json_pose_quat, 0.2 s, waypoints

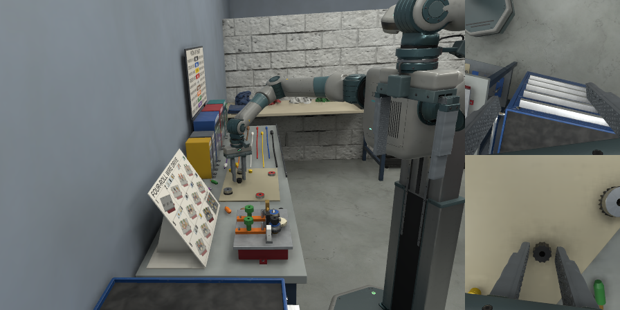R 530 -490 33, 0 0 -100, 100 5 0, 39. L 510 490 449, 0 0 -100, 0 100 0, 128. Base. Camera 994 969 684, -27 -91 -33, -95 30 -5
{"right": {"position": [0.530, -0.490, 0.033], "rotation": [0.001, -0.688, -0.726, 0.000], "gripper": 0.039}, "left": {"position": [0.510, 0.490, 0.449], "rotation": [0.001, 0.000, -1.000, 0.000], "gripper": 0.128}, "base": [0.000, 0.000, 0.000]}

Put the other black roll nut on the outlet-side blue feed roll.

{"right": {"position": [0.529, -0.490, 0.031], "rotation": [0.000, -0.688, -0.725, -0.001]}, "left": {"rotation": [0.000, 0.000, -1.000, 0.001]}}
